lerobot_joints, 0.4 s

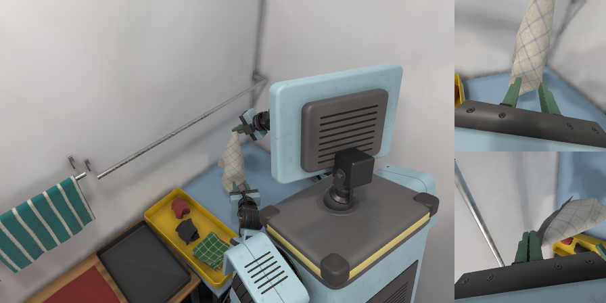R joints 80 7 -32 104 30 -100 -67, 595 -40 370, 68 34 -65, -59 -27 -76, 2. L joints 24 4 -37 128 -16 -56 18, 471 12 195, 89 -37 -26, -38 -92 1, 35. Torso joints 456. Base. Camera -122 456 1099, 60 -39 -70, -52 -85 2
{"right_j1.pos": 79.9, "right_j2.pos": 6.5, "right_j3.pos": -31.6, "right_j4.pos": 104.3, "right_j5.pos": 29.6, "right_j6.pos": -99.9, "right_j7.pos": -67.5, "right_grip.pos": 2, "left_j1.pos": 23.5, "left_j2.pos": 4.2, "left_j3.pos": -37.5, "left_j4.pos": 128.4, "left_j5.pos": -15.7, "left_j6.pos": -56.0, "left_j7.pos": 18.4, "left_grip.pos": 32, "t1.pos": 456.2, "forward.pos": 0.0, "left.pos": 0.0, "turn_left.pos": 0.0}

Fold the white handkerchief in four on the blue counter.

{"right_j1.pos": 78.0, "right_j2.pos": 3.0, "right_j3.pos": -27.3, "right_j4.pos": 103.5, "right_j5.pos": 27.2, "right_j6.pos": -101.8, "right_j7.pos": -55.5, "right_grip.pos": 3, "left_j1.pos": 23.5, "left_j2.pos": 4.2, "left_j3.pos": -37.5, "left_j4.pos": 128.4, "left_j5.pos": -15.7, "left_j6.pos": -56.0, "left_j7.pos": 18.4, "left_grip.pos": 32, "t1.pos": 456.2, "forward.pos": 0.1, "left.pos": 0.1, "turn_left.pos": 0.0}
